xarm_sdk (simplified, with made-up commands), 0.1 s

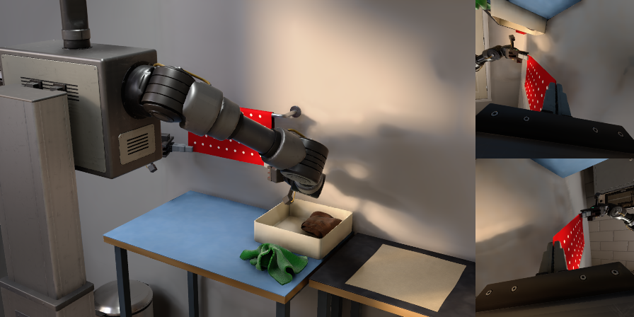R 661 -163 1007, 42 90 -5, -91 42 0, 2. L 661 161 1005, 43 -90 -5, 90 43 -1, 2. Base. Camera -900 -1088 1640, 79 53 -32, 55 -83 -1
right.set_servo_cartesian([660.8, -163.4, 1006.7, 179.8, 87.3, -115.2])
right.set_gripper_position(12)
left.set_servo_cartesian([660.9, 161.4, 1004.9, -174.4, 87.0, 120.8])
left.set_gripper_position(13)
base.move(0.0, 0.0, 0.0)

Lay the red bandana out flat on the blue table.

right.set_servo_cartesian([660.7, -163.4, 1006.7, 180.1, 87.3, -115.0])
right.set_gripper_position(2)
left.set_servo_cartesian([660.6, 161.5, 1005.1, -174.5, 87.0, 120.7])
left.set_gripper_position(0)
base.move(0.1, 0.0, 0.0)
